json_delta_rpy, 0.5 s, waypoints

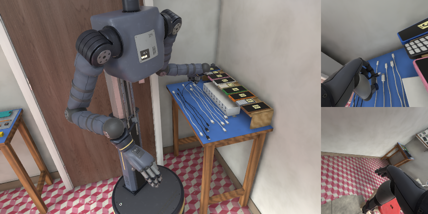R 340 -300 179, 0 0 -100, 99 17 0, 96, tips 15 -12 123, 21 106 124, 4 106 125, -13 107 122, -28 104 102. L -10 624 75, -14 13 -98, 95 -27 -17, 0, tips 17 -41 104, 19 -58 108, 6 -45 63, -10 -43 56, -22 -42 51. Base. Camera 752 -673 830, -55 64 -54, 78 62 -5

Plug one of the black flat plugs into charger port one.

{"right": {"position": {"x": 0.1, "y": 0.1, "z": 0.0}, "thumb": {"thumb_x": 0.0, "thumb_y": 0.1, "thumb_z": 0.0}, "index": {"index_x": 0.0, "index_y": -0.1, "index_z": 0.0}, "middle": {"middle_x": 0.0, "middle_y": -0.1, "middle_z": 0.0}, "ring": {"ring_x": 0.0, "ring_y": -0.1, "ring_z": 0.0}, "little": {"little_x": 0.0, "little_y": -0.1, "little_z": 0.0}}, "left": {"position": {"x": 36.4, "y": 1.9, "z": -40.8}, "rotation": {"roll": 1.1, "pitch": 1.5, "yaw": -19.6}, "thumb": {"thumb_x": 4.9, "thumb_y": -23.1, "thumb_z": -17.7}, "index": {"index_x": 7.0, "index_y": 28.5, "index_z": -24.6}, "middle": {"middle_x": 0.0, "middle_y": -0.1, "middle_z": 0.6}, "ring": {"ring_x": -0.1, "ring_y": -0.1, "ring_z": -0.4}, "little": {"little_x": 0.4, "little_y": 0.6, "little_z": 1.0}}, "base": {"forward": 0.1, "left": 0.0, "turn_left": 0.0}}
